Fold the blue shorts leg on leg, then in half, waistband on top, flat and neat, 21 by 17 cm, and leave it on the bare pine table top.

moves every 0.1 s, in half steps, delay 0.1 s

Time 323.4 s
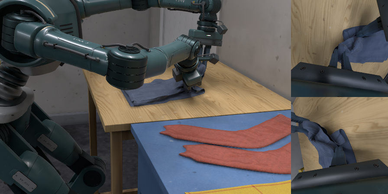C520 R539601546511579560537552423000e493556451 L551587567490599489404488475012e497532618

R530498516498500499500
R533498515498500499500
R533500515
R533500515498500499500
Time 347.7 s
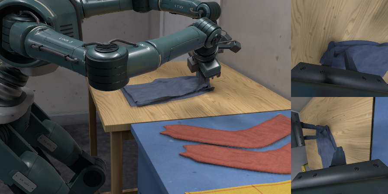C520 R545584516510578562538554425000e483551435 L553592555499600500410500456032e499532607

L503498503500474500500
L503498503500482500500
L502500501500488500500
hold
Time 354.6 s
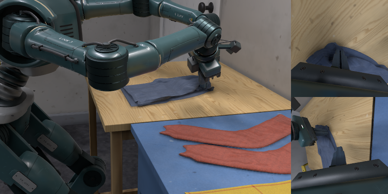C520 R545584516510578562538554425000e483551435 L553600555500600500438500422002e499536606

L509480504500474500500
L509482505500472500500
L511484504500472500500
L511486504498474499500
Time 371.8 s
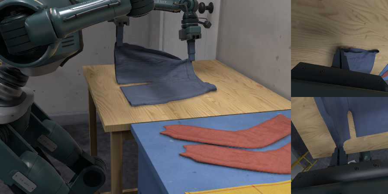C520 R479572581498600508525508403003e495523504 L548594613507596474524473407002e475537656

R497516518 L497528525494500498500
R499514515502500501500 L497524520
R500510511 L499518515496500499500
R500508506502500501500 L499510508
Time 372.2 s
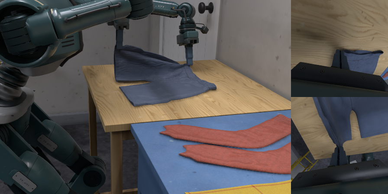C520 R479575584497600509525510404003e495525506 L547599618508595470523469408002e473540658

L500504504
hold
hold
R499496497 L501496498501498498500
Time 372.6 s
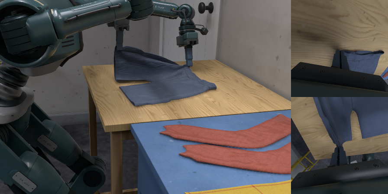C520 R479576585497599510525510404003e495525506 L547600618508595470523469408002e473540658

R499494497 L501492496501498496500
R500492494 L504484491503500497500
R502488490 L505476487504500500500
R501484487499498502500 L505470481504500500500
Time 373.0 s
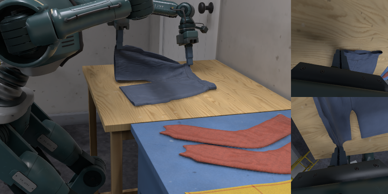C520 R479574584497600510525510404003e495525506 L547597617509595472523470407002e472539658

R501484485 L504468478504500500500
R502484484498498499500 L507468477504498500500
R503484482 L507468477504498501500e513474483
R505484482498498499500 L507468475504500500500e515478482
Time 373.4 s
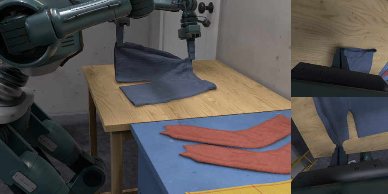C520 R479571580497600509526509404003e496523502 L549590612509596475524474407002e476534655

R505484481496498499500 L508470473504500500500e515484482
R503484480496498499500 L508474469504500500500e516486480
R504486478496498499500 L508476469504498500500e517484479
R507488477496498499500 L508478467504498500500
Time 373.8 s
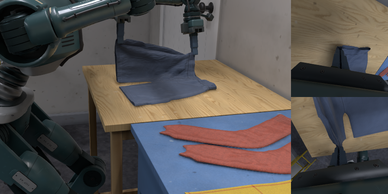C520 R480567576498600506528507404003e496521500 L551584605510597479525477406002e479531651

R505488476496498499500 L510478468504498500500
R506488474496496500500 L511480466
R507488475494496500500 L511482466504500500500
R508490473494498498500 L511484466504500500500
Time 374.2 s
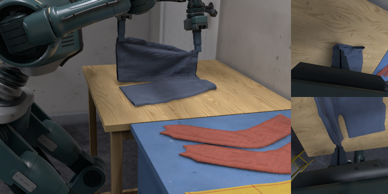C520 R481565570498600503530503405003e496519496 L553579598510598482525480405002e483528645

R506492472496498499500 L511484466504498500500
R508494467 L512488464504498500500
R511498466498500499500 L511494461505498498500
R510510468500500500500e503500465 L508500467
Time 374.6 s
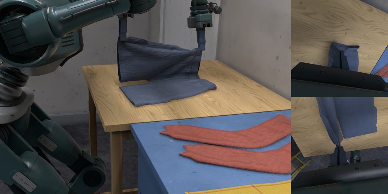C520 R483563564499600501531501405003e497519490 L555577590510598485526483405002e487526639

R509522471502500501500 L506504474503498499500
R508530473504500501500 L505508481503496499500
R509532476506500502500 L505510481
R509530476506500502500 L507512481503498499500
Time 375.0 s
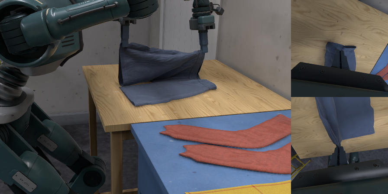C520 R485568558499600503531503405003e497521484 L557578586512598487528484405002e489526636

R510528474506500502500 L508514479503500499500
R509528471507500503500 L507516477503500497500
R509528471507500503500 L507518477503500497500
R508526473507500503500 L506518479504498500500
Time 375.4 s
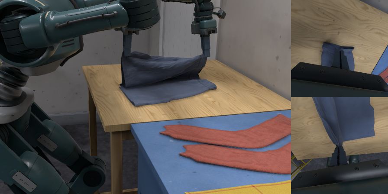C520 R487575552497600509531509405003e498528473 L558582580513599489528486405002e491527631

R511526472506500500500 L505518481
R511526472506500502500 L506520479503498499500
R509526471506500502500 L506520479503498499500
R509526471506500502500 L507518477504498500500
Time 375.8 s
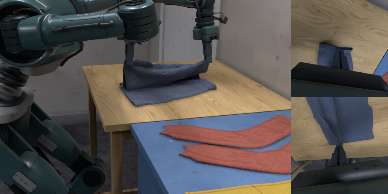C520 R489581546495599513530514406003e498533464 L559586576513599492529488405002e494528626

R510526469506500502500 L507518477
R511526470506500502500 L506520479503500499500
R511528472506500502500 L507520481503500499500
R508528473506500500500 L507520481504498500500
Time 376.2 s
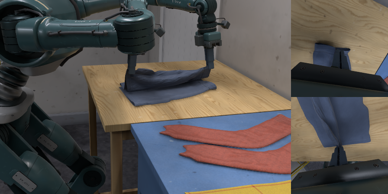C520 R491587539494598517530518406003e495539455 L561590571514599494529491405002e496530621

R509528471506500500500 L506520479504498500500
R509526471506500502500 L506520479
R509526471 L507518481503500499500
R511526472504500501500 L507518481503500499500
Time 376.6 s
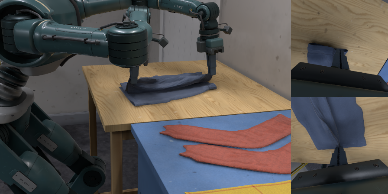C520 R493593533493597521530522407003e492544447 L562594567514599497530493405002e497532616

R511526472506500502500 L505516481503500499500
R508524473 L505516482503500499500
R507522477502500501500 L506514485503500499500
R506514485502500501500 L504510491
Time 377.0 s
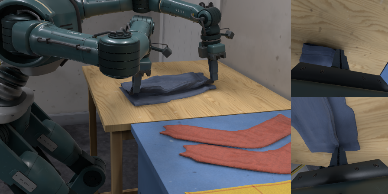C520 R495598528492597524530525408003e487547441 L564598563514599499530495405002e499534611

R504508491 L502506494501500498500
L501502498
hold
R500500500
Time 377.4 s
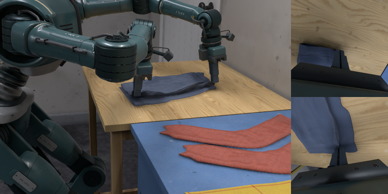C520 R495599527491597524530526408003e487548440 L564599563515599499530495405002e499534611

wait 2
R498500499501500498500
R499502497 L500500500502498501500
R500502496
R498504493498500499500 L499500497
R497504492 L496502499
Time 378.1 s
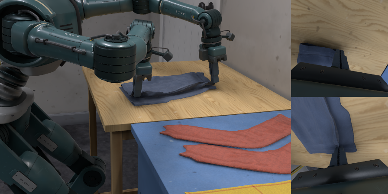C520 R495599526492597525530526408003e486548439 L564599563515599500531495405002e499534610

R497504490498500499500 L496502499
R499504491498500499500 L498502499
R499504491496500499500
R498504493 L498502499
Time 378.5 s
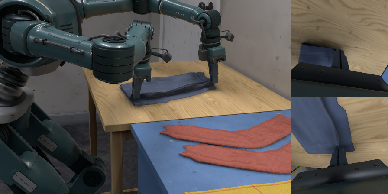C520 R495600524493597523530524408003e485548438 L563599562515599500531495405002e499534610

hold
hold
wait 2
R499500497499500502540 L500500500499502502532
R500498496497500501540 L500498500497502501500
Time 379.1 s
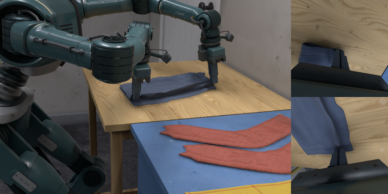C520 R494601523493597522530523407003e485548438 L563599562515599500530495405002e499534611

R501498496497500501540
R501498496498500499536 L498498499
R501498496 L499498497
R502498494 L501496498
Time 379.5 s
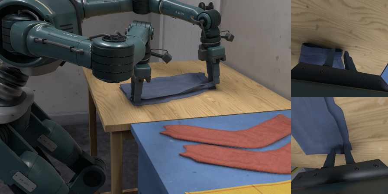C520 R495600522493598520530521407036e485548438 L563599562514599499530494405034e499534611

R502496494498500499500 L501494498
R503496493 L501492498
R503494493496500499500 L501486498497500501500
R504492491496500499500 L501482498496502500500
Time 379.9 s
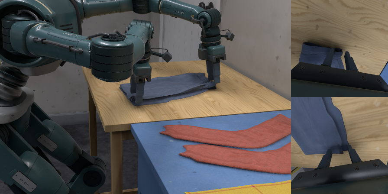C520 R495600521494598519530520407050e485547437 L563597562514599499530494405034e499534611

R503490493496500499500e501482498 L500480500496502500500
R503488493496500499500e500484500 L500480500496500500500e499488504
R500488494496500500500 L500482500496502500500e499486504
R501488496496500500500 L499482502496504500500
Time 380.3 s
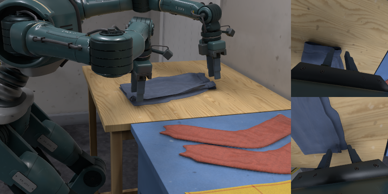C520 R496597519495599516530517406050e485544437 L563593562514599495529491405034e498531612

R503486497496500499500 L496484505496508500500
R503484499496500499500 L495482507496510500500
R503484499496500499500 L495482509496512500500
R503484499496500499500 L495482509496516499500
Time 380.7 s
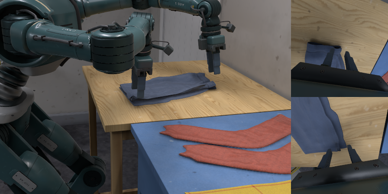C520 R496594519495599513530514406050e486542438 L562589563513599491523488403034e497530615

R504482500496500499500 L493482512496518499500
R504480500494500498500 L491482514496520499500
R504480500494500498500 L490482515496524499500
R504480500496500499500 L489480517497526497500
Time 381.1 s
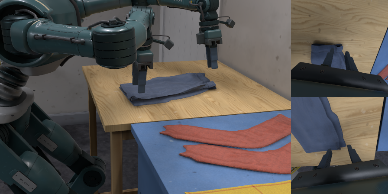C520 R497590519497599510531510405050e487540440 L561585565513598486509485402034e496529621

R504478500496500500500 L488480519497526497500
R504476500494500498500 L488480521497528497500
R506476502494500498500 L488482521497530497500
R506476502496500499500 L488482521495530496500
